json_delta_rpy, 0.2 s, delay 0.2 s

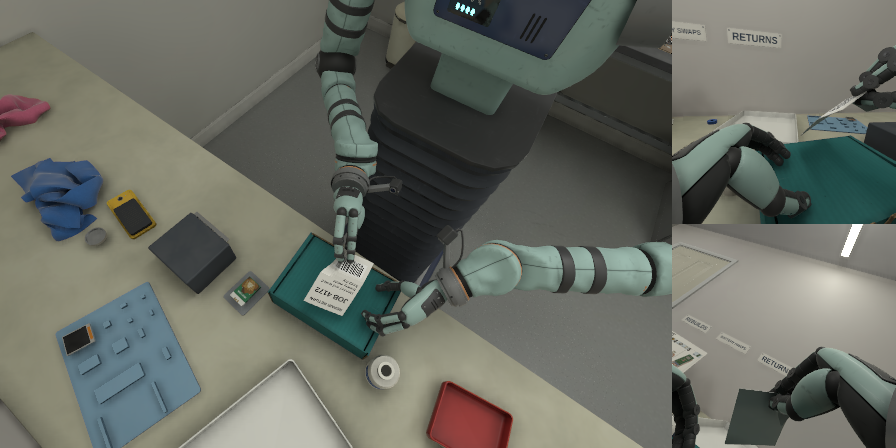R 429 -9 178, 77 45 -45, 50 2 87, 0, tips 12 34 104, 18 40 105, 3 42 105. L 437 62 85, 18 -75 -64, -98 -12 -14, 43, tips 13 -11 104, 18 -67 105, 4 -67 105. Base. Camera 611 58 638, -42 -22 -88, -55 83 6

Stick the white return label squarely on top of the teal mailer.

{"right": {"rotation": {"roll": 0.4, "pitch": 0.0, "yaw": 0.0}}, "left": {"grip": 0.50}}
